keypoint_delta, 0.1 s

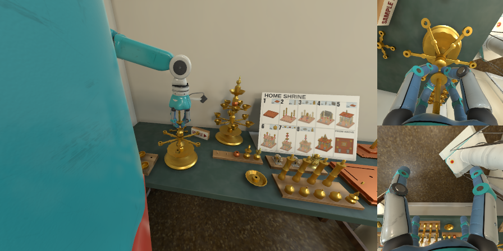R 248 170 -122, 0 100 0, -57 0 82, 126, tips 0 -73 123, 72 0 123, 0 72 123, -72 0 123. L -35 237 454, -5 100 4, 79 6 -61, 11, tips 0 11 122, 14 0 123, 0 -14 123, -12 0 123. Base. Head 60 28. Camera 421, 0 47 88, 100 0 0

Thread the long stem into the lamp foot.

R500500500500500500500500500 L496500498491500505520501501t500481487i469500477m500530477r530500477 B500500500
